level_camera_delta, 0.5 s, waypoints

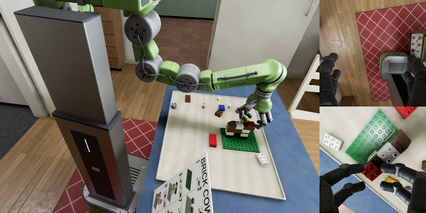R 413 609 612, 2 100 -2, -60 3 80, 26, tips 19 -21 130, 18 20 130, -18 21 130, -18 -22 131. L -458 583 1316, 0 100 0, 95 0 -32, 126, tips 18 74 147, 18 -74 147, -18 -74 147, -18 74 147. Base. Camera 1580, 1 65 76, 100 -1 0

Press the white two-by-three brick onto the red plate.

R501492500500500500503t499498502i500503502m500503502r500498502 L500500500500500500500 B500500500
